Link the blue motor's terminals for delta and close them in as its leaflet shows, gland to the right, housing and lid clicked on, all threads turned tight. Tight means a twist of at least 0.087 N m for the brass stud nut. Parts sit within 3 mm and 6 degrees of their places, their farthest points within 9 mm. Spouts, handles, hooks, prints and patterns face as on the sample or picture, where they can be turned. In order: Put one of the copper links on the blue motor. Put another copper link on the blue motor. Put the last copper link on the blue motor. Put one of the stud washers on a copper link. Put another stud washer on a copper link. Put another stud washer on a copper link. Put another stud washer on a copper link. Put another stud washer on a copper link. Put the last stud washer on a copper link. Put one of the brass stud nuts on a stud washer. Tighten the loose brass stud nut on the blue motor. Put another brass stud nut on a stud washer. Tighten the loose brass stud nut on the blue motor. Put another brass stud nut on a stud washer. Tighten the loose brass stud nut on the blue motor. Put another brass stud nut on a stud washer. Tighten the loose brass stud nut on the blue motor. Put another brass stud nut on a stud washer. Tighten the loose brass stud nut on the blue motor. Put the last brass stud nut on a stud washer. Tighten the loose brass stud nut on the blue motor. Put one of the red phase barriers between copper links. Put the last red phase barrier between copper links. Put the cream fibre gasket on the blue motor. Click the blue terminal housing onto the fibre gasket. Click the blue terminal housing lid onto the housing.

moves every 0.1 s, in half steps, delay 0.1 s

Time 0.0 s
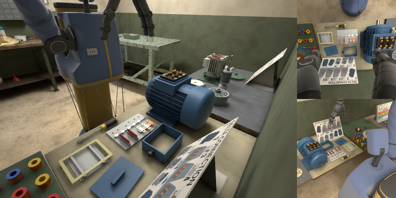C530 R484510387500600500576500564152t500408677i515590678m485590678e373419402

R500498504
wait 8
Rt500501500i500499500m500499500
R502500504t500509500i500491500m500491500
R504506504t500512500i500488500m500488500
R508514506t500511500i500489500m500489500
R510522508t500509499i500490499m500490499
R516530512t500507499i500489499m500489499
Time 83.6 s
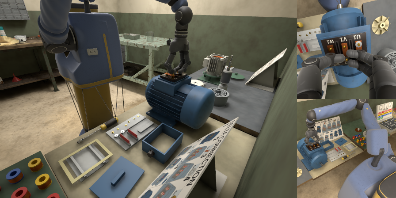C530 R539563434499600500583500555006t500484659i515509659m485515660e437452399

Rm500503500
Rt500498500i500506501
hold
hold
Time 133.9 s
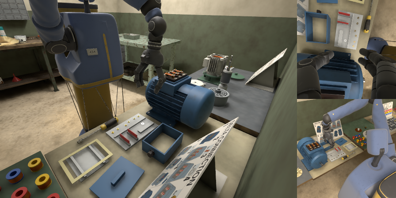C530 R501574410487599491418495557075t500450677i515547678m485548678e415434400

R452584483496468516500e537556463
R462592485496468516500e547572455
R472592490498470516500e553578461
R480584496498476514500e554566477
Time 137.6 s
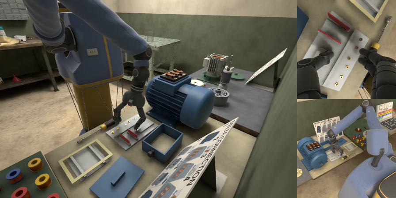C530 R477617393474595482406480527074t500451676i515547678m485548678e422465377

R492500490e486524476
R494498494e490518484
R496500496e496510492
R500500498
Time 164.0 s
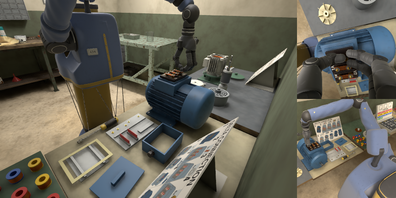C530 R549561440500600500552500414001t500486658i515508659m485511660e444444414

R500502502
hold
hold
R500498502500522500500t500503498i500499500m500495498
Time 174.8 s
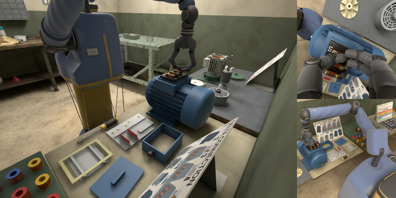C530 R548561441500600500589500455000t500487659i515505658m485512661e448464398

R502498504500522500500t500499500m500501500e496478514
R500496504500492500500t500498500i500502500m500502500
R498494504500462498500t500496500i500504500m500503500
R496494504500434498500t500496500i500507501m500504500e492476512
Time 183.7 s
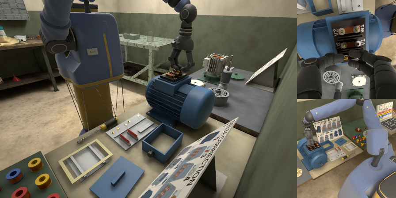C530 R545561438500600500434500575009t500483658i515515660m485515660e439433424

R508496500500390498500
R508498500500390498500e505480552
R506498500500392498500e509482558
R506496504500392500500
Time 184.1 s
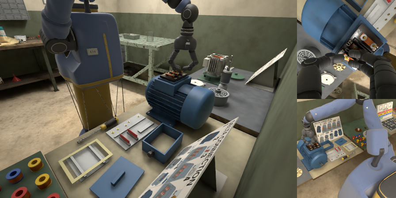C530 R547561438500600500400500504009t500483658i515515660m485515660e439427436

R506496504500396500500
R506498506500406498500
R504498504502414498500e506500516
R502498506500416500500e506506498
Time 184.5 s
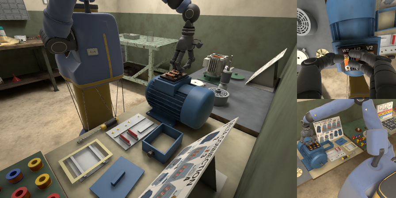C530 R549561438500600500430500428009t500483658i515515660m485515660e441424448

R502500506500416500500e506508488
R502500508500420500500e506508486
R500500506500432500500e504510480
R498502506500450500500t500505500i500496500m500495500e504512476
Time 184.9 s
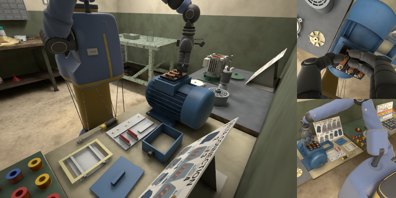C530 R549561439500600500483500401009t500483658i515515660m485515660e441425446

Re506512474
R500500502500496500500i500496500
Rt500504500i500495500m500501500
R500498502500502500500t500499500
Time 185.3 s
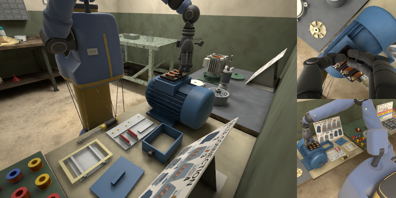C530 R549561439500600500499500400002t500487659i515511660m485512660e441426443

Rt500500499i500501500m500498499
Rt500502498i500500499m500496499
R498498502500508500500t500507496i500496497m500492497e504510482
R498498500500528500500t500515491i500490494m500487493e503522452
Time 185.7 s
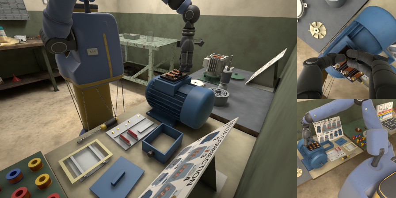C530 R549562439500600500498500400002t500487658i515510660m485512660e441426442

R498500498500552500500t500521485i500485491m500480488e505538424
R498500496500576500500t500521484i500487492m500479487e505544422
R496500496500592500500t500522484i500490495m500477487
R494500496498602500500m500477486
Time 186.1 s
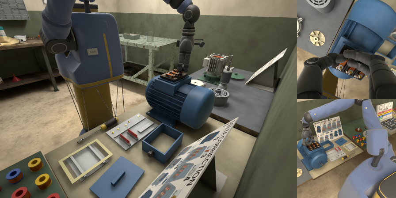C530 R549561439500600500456501410000t500488659i515500655m485513661e441433427

R492500496498608502500
R492502498500610502500t500523483i500491494m500476485
R490502500500606500500
R490502502500606500500
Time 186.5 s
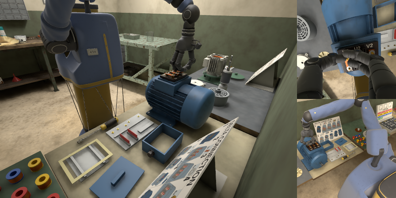C530 R548561437500600500409500459000t500489659i515500656m485513661e441438419

R490502504500604502500e507536462
R490502506500604502500e507534466
R490502508498602502500e509536466
R490502510498602500500e511540466
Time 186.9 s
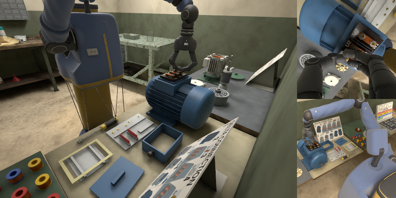C530 R547561437500600500406500534000t500489659i515500656m485513661e441445409

R492502512500602500500e512540470
R494502514500600500500e510528482
R496502514500590502500e510520490
R498502514500576502500e508502506
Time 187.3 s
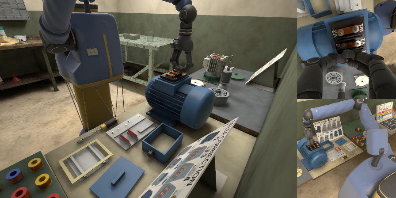C530 R545561438501600500463501593000t500489659i515500656m485513661e442452403

R500502512500562500500e504494510
R500502512500550500500e506504502
R500502510500544500500e510516494
R502502510500544502500e510510500
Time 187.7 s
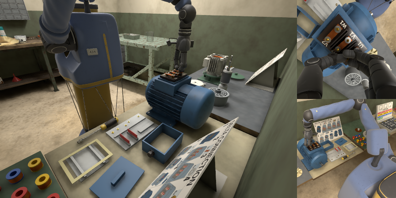C530 R545561439501600500503500600000t500489659i515500656m485513661e442452403

R502502510500544500500m500475484e508504504
R502502512500544500500e508508500
R504502510500544500500e508502506
R504502510500544500500e506492514
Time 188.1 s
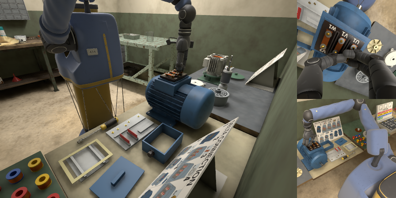C530 R545561439501600500534500594000t500489659i515500656m485513661e443453403

R504502510500544500500e508500508
R504502510500544500500e510514498
R506502510500546500500e512516496
R506502508500546500500e508498508
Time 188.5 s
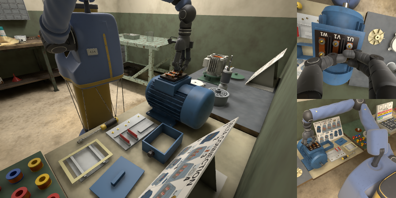C530 R545561440500600500563500578000t500489659i515500656m485513661e443452404

R506502508500544500500e506494512
R506502508500544500500e508506504
R506502508500544500500e510516496
R500498502500488500500
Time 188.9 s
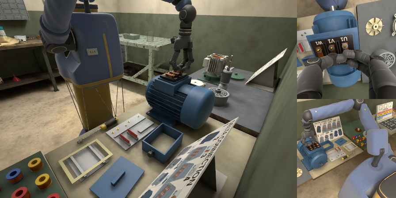C530 R546561441500600500585500553000t500489659i515500656m485514662e443452405

hold
hold
hold
hold
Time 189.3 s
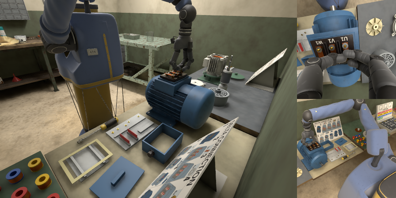C530 R546561440500600500582500557000t500489659i515500656m485514662e443451405

R502500504500514500500t500522484i500490493m500474483
R502500504500526500500
R502500504500520502500
hold
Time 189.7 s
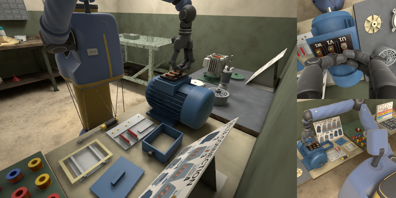C530 R546561441500600500588499548000t500489659i515500656m485514662e443452404

R502500504498502500500
hold
hold
Rt500517488i500493495m500479488
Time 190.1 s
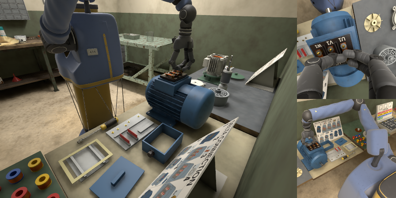C530 R546561441500600499589500546000t500489659i515499656m485514662e444452404

Rt500506496i500497498m500492496
Rt500499500i500501500m500501500
Rt500498500i500502500m500502500
Rt500496500i500504500m500504500
Rt500494500i500511501m500506500
Rt500496499i500512502m500502499
Ri500510503m500499499
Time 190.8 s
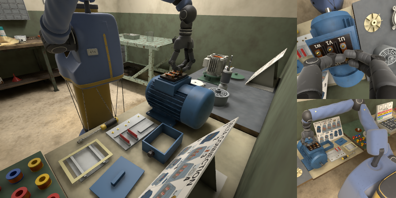C530 R546561441500600500589500546005t500484659i515506657m485518662e444453404

Ri500506503m500497499
hold
hold
Rm500499499
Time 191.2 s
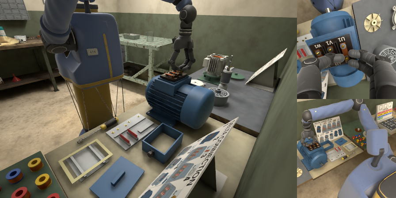C530 R546561441500600500589500546009t500483658i515514660m485515660e444453404

Ri500501500
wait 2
R500490502
R498480502
R494468500
R486460496t500497500i500504500m500504500e478468510
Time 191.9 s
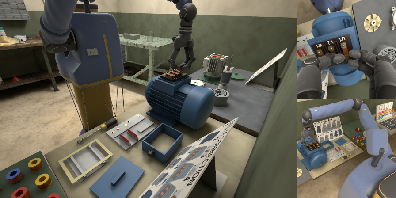C530 R545558440500600500589500546009t500483658i515515660m485515660e442451405

R466462485500498500500e460462499
R442470475500494500500i500503500m500503500e444472475
R419486463500492500500e431488453
R409502457502490502500e423494443
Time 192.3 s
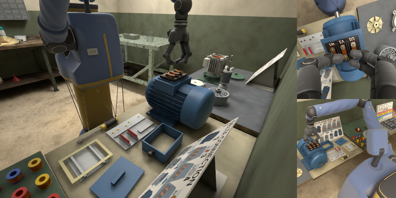C530 R534552435501600499587500549015t500480659i515518660m485518660e430444400

R405516455502488502500e423500441
R407526459500488502500e425508441
R409536461500488502500e429514443
R411542461500488502500e431518445
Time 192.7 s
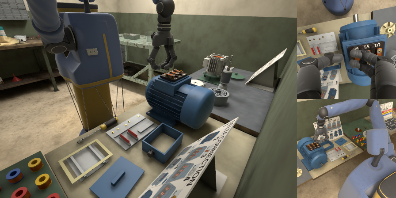C530 R514558425501600500582499557016t500480658i515518660m485518660e413445388

R417550461500488502500e437524449
R417558463500488502500e439530449
R424564467500488500500e447534453
R430568469498488500500
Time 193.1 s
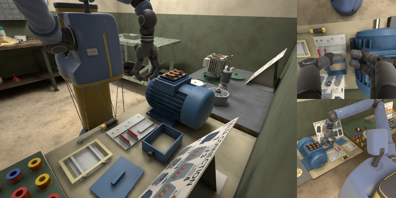C530 R498568418500600500577500563016t500480658i515518660m485518660e402449380

R434576471500488502500
R440582473500490502500
R448588477500490500500e477550460
R454592481498488500500e488550466
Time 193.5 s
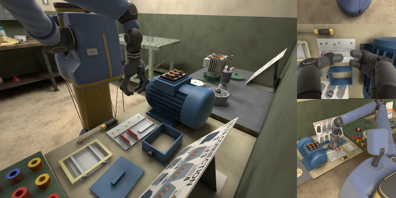C530 R484586411500600500572500570016t500480658i515518660m485518660e393458370

R464594487498488500500e497556466
R472598490500488500500e506560468
R480590492500490500500e512556472
R488576496500494500500e514552478
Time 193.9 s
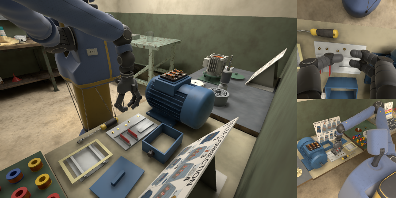C530 R477609407500600500565500576016t500480658i515518660m485518660e393471362

R492560500
R496546502
R498530502
R500516502
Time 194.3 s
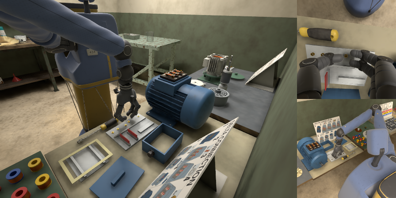C530 R476620407500600500564500577016t500480658i515518660m485518660e396478359

R500506502
hold
hold
R500506502498498500500
R500514502
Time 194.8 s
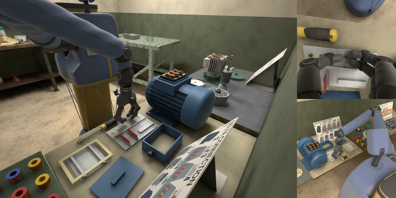C530 R476622407500600500564500577016t500480658i515518660m485518660e397480359

R502514502
R502508502
R500504504
R498502504
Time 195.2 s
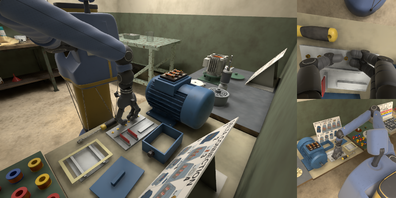C530 R476625407500600500564500577016t500480658i515518660m485518660e398482358

hold
hold
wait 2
Rt500505500i500496500m500496500
Rt500506500i500495500m500495500
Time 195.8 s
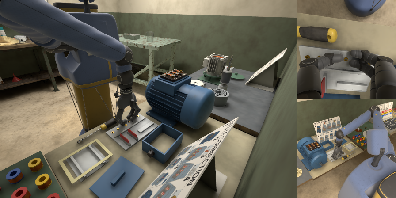C530 R476625407500600500564500577015t500480658i515518660m485518660e398482358

hold
R500500502t500504500i500495500m500495500
Rt500503500i500495500m500495500
Rt500503500i500495500
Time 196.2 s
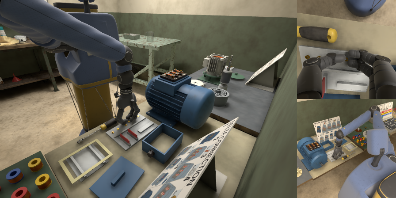C530 R476625407500600500563500577003t500487658i515513660m485512660e398482358

Rt500498500i500495500m500501500
R500500502t500500499i500500499m500499499
Rt500502498i500500499m500498499
R500498502t500503498i500500499m500497499
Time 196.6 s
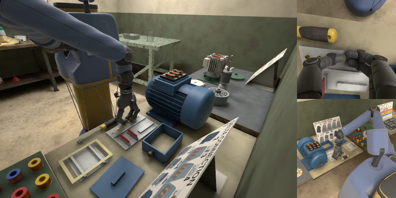C530 R476625407500600500563500577001t500486658i515509659m485512660e398482358

Rt500503499
hold
Rm500496499
hold
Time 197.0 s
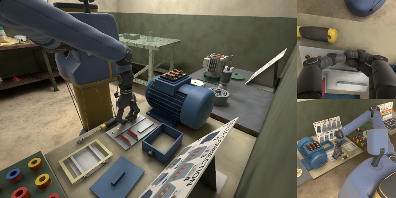C530 R476625407500600500563500577001t500487658i515508659m485512660e398482358

hold
R500492502
R500484502
R500470502
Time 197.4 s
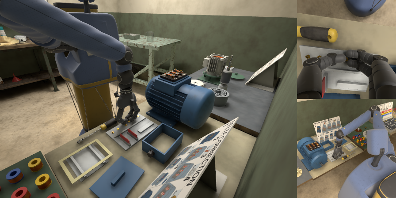C530 R476624407500600500563500577001t500487659i515508659m485512660e397482358

R502458502500496500500
R504442502500482500500e480464510
R502430504500464500500e478452516
R504416506500442500500e474440522
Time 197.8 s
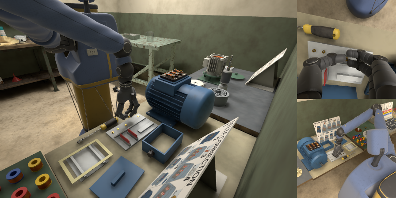C530 R476614407500600500556500583001t500487659i515508659m485512660e395477360

R508408506500426500500e474436526
R512404508500418500500e476434530
R514404510500416502500e481436534
R516404512500416502500e485438538
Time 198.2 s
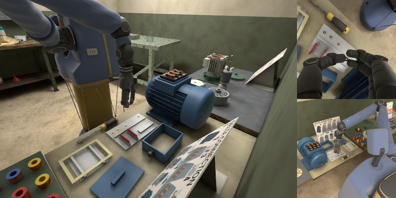C530 R478595408501600499504501600001t500487659i515508659m485512660e389462366

R520406512502418502500e487440538
R524406516502418500500e491440540
R526408518500416500500e495442544
R530410520500416500500e501444548
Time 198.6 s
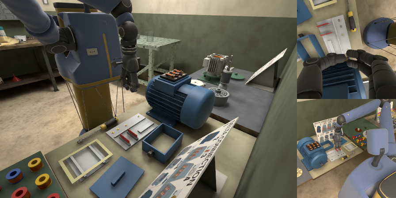C530 R482575411500600500445500584001t500487658i515508659m485512660e386448375

R532412524500416500500e505446550
R538414525500416500500e509448552
R542418527500416500500e515450556
R546422529500418500500e521452558
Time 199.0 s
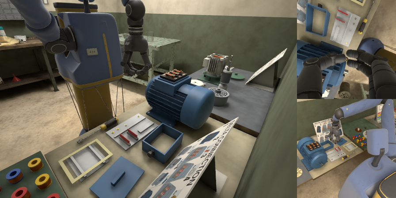C530 R489557415500600500407500536001t500487658i515508659m485512661e387435386

R552422533500416500500e525454562
R557430537500416500500e531458564
R561436539500416500500e537460567
R567442541500416500500e543464569
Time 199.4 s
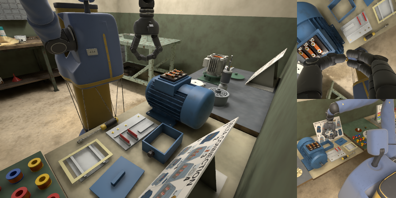C530 R501541422500600500403500474001t500487658i515508659m485512661e393425400

R571450545502416500500e549470571
R575462549502416500500e555476571
R579472551500416498500e561480571
R579490551500418498500e565490565
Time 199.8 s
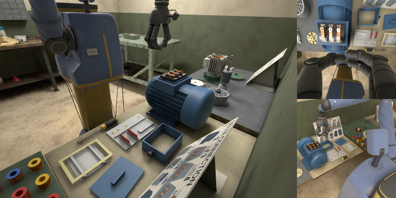C530 R518531433499600500443499418001t500487658i515508659m485512661e407416421

R579506551500418498500e567498561
R575526547500418498500e569508555
R569542545502416498500
R557562537502416498500
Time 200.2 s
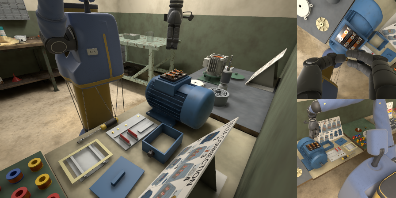C530 R535536443499600500502500400001t500487658i515508659m485512661e423417435

R542574529500420498500
R528574520500434498500m500495497
R516566514502452498500
R506556506502474498500
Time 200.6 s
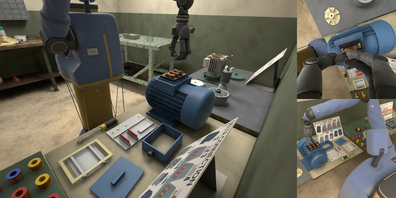C530 R542551447499600500549500413001t500487659i515508659m485512660e433421440

R502544502
R498528502
R498516502
R498506504
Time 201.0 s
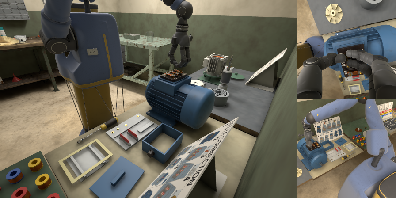C530 R542558447500600500552500415001t500487659i515508659m485512660e436424438

hold
R500498502
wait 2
R500500502
R498504502
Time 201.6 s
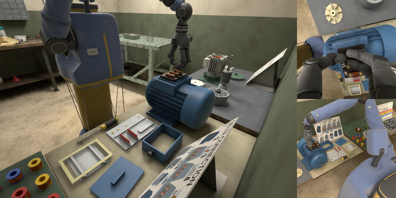C530 R542559447500600500552500415001t500487659i515508659m485512660e436424438

R498506502
hold
R500500502
hold
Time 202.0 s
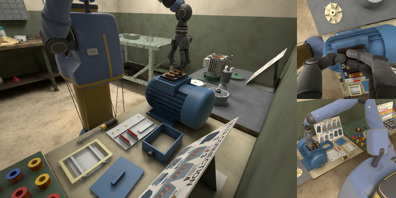C530 R542560447500600500552500414001t500487659i515508659m485512660e436424437

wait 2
R500500502
hold
R498500502
R498500502
R500500502
